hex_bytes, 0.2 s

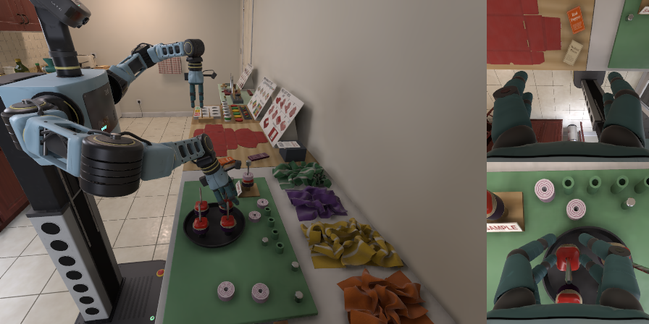R -32 495 636, 42 91 5, 13 0 -99, 32, tips 19 -24 131, 19 23 131, -19 25 131, -19 -25 131. L -204 274 1074, 0 100 0, 14 0 -99, 112, tips 19 66 131, 19 -66 131, -19 -66 131, -19 66 131. Base. Camera 1444, 1 48 88, 100 -2 0

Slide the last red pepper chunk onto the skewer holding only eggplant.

800800800800800800B748008008008008008008007F380080080F7F2800800800800800800000800800800800800800800800800800800800800800800
